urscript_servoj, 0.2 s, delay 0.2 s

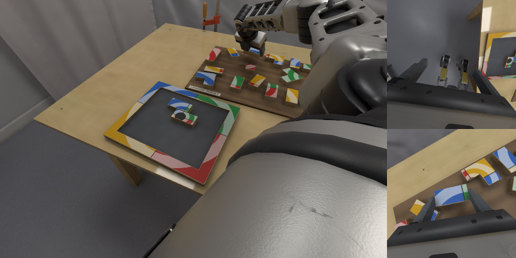R joints 93 69 -122 48 -113 56 82, 418 -766 824, 4 -66 -75, -100 -5 0, 78. L joints 127 33 -99 100 -57 97 -113, 388 112 1068, 0 0 -100, 0 -100 0, 110. Torso joints 323. Base. Head -46 52. Camera 93 -54 1190, 43 -45 -78, -72 -70 0
servoj([1.6245, 1.2061, -2.1252, 0.8309, -1.9682, 0.9805, 1.4394]) # right
rq_move(75) # right
servoj([2.2213, 0.5709, -1.7200, 1.7409, -0.9993, 1.6867, -1.9777]) # left
rq_move(0) # left
set_torso([0.323])
set_base([0.000, 0.000, 0.0000])
set_head([-0.7985, 0.8999])

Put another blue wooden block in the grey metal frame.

servoj([1.7699, 1.3467, -2.1097, 1.3629, -2.2174, 1.2454, 1.7021]) # right
rq_move(98) # right
set_base([0.000, 0.000, 0.0001])
set_head([-0.7962, 0.8995])
